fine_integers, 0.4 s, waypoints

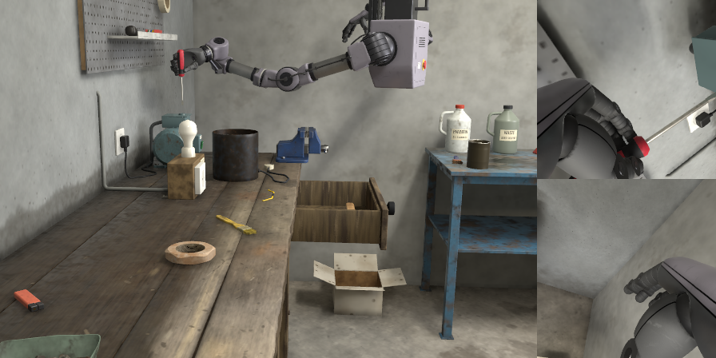R 280 -352 1362, 0 0 -100, 100 0 0, 96, tips 15 -12 123, 26 105 124, 5 106 125, -16 106 122, -40 102 103. L 699 502 1238, -25 93 -26, -96 -20 18, 13, tips 15 -32 124, 22 -62 125, 5 -58 125, -12 -59 122, -30 -57 109. Base. Camera -553 2482 1327, 40 -89 -21, -91 -41 1
28031,-35179,136186,22213,22208,-9,9600,1502,-1205,12307,2592,10542,12444,500,10633,12532,-1610,10617,12174,-3972,10201,10319,69891,50210,123810,-15194,14197,13548,1345,1503,-3168,12397,2177,-6179,12510,500,-5848,12533,-1184,-5914,12184,-3025,-5743,10888,0,0,0

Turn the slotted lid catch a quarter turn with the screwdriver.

28035,-35165,136193,22213,22209,2,9600,1499,-1201,12307,2591,10539,12445,500,10631,12533,-1610,10615,12175,-3972,10200,10320,69967,50159,121283,-15101,14247,13516,18,1806,-6596,10881,1984,-4057,11624,500,-4666,11940,-1186,-5386,11978,-3207,-5656,10864,1,6,0
